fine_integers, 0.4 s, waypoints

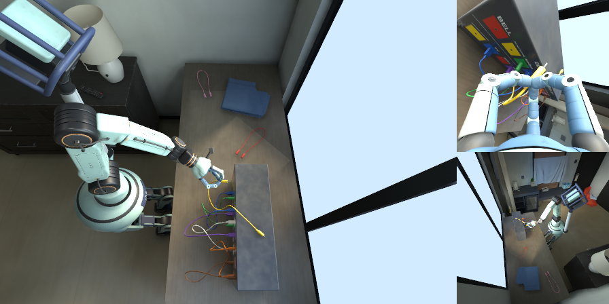R 445 -98 267, 66 -50 -56, -3 -76 65, 1, tips 0 -10 133, 5 2 130, -7 6 134. Base. Camera 369 -411 1208, 13 43 -89, 98 -20 5
44484,-9840,26680,22905,2913,8825,53,0,-1010,13348,493,215,13044,-743,563,13414,0,0,0

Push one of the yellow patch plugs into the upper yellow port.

43382,-8878,18358,23761,4307,6895,0,0,-220,12733,-209,-86,12637,358,-240,12513,-2,1,-1
